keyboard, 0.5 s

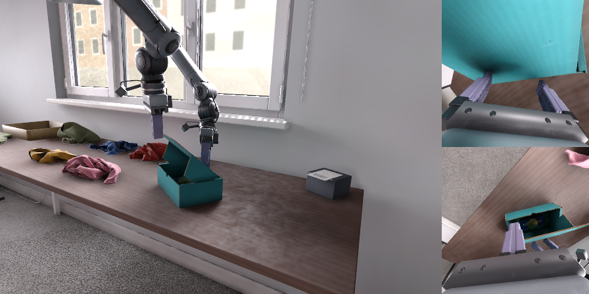R -182 148 769, 3 99 13, -46 -10 88, 0. L -48 288 959, -1 89 -46, 2 46 89, 94. Base. Camera 387, 1 23 97, 100 -4 0

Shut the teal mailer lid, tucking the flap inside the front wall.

R> a39 f1 w92 k10 q1 j23
